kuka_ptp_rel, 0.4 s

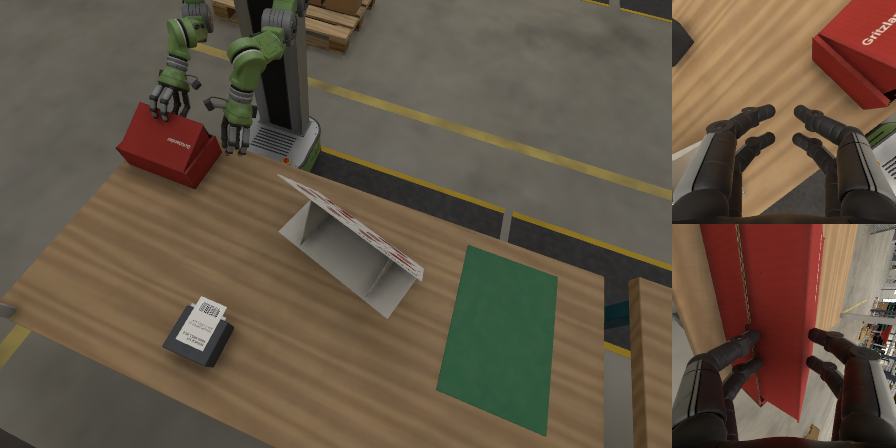R joints -30 -17 49 89 4 -91 53, 575 -23 922, 75 0 -66, 66 0 75, 53, tips 19 -34 147, 18 35 147, -18 35 146, -18 -35 147. L joints 12 -5 84 37 48 -109 69, 638 254 966, 47 -14 -87, -67 -70 -25, 20, tips 19 18 146, 18 -18 147, -18 -18 147, -18 18 146. Torso joints 663. Base. Camera 1125 724 1716, -44 -12 -89, -35 94 4

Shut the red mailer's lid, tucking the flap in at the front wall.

R: PTP_REL {A1 2.80, A2 6.99, A3 7.60, A4 -11.56, A5 17.27, A6 -21.49, A7 7.15}
R: GRIP(58.6)
R: SET_index({index_x 0.0, index_y 1.2, index_z 0.2})
L: PTP_REL {A1 0.02, A2 -0.18, A3 0.15, A4 0.12, A5 0.05, A6 -0.08, A7 0.04}
L: GRIP(19.8)
